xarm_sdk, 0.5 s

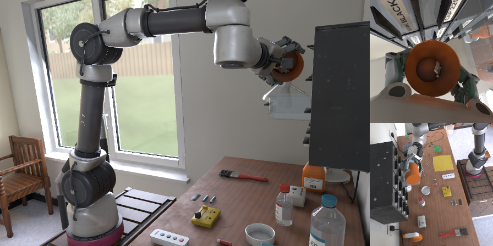R 807 189 1387, 32 93 -16, -55 4 -84, 87. Camera 919 -628 1395, -47 86 -21, 88 47 -5
arm.set_servo_cartesian([806.6, 188.8, 1387.1, -100.9, 31.6, -24.5])
arm.set_gripper_position(662)

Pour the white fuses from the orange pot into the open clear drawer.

arm.set_servo_cartesian([806.1, 175.9, 1391.8, -86.2, 38.6, -15.9])
arm.set_gripper_position(576)
